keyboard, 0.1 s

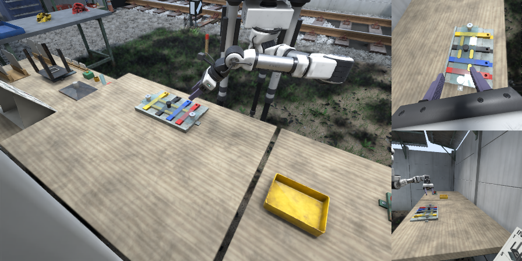R -9 449 694, -65 75 14, 20 -1 98, 60. Base. Camera 615, 0 70 72, 100 0 0

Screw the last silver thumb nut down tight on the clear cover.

esc
